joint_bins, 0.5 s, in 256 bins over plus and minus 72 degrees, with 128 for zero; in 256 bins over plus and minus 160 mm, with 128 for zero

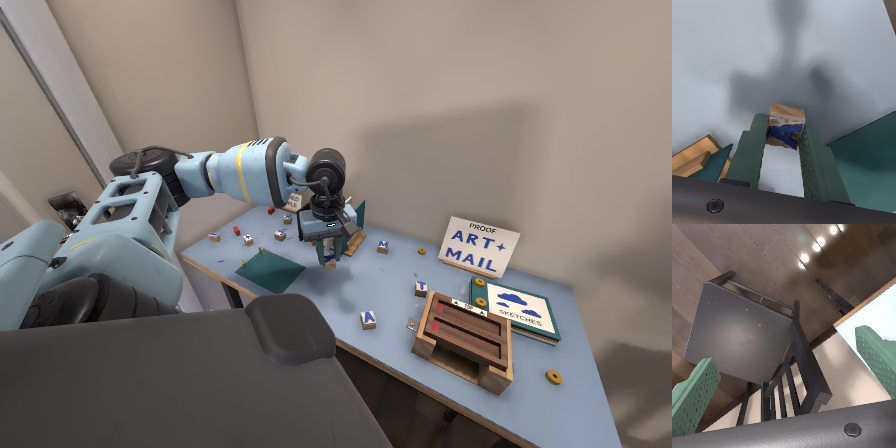R joints 158 43 -89 109 -53 106 -108, 388 -190 324, 0 0 -100, 0 100 0, 110. L joints 142 87 -110 123 -88 92 -71, 382 429 75, 0 0 -100, -96 29 0, 26. Torso joints 374. Base. Head 57 35. Camera 174 74 453, 44 69 -57, 84 -54 0

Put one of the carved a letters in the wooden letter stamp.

128 128 128 128 128 128 128 255 138 95 123 122 143 122 176 52 128 128 128 128 128 128
